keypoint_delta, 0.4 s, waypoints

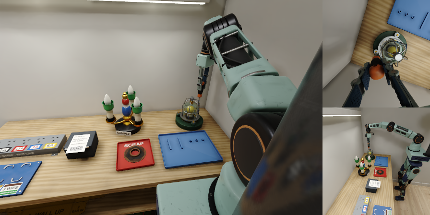R 247 342 836, 1 100 1, -71 1 -71, 31. Base. Camera 580, 1 51 86, 100 -2 0

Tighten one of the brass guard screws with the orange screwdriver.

R503499502460501483538500515 B500500500
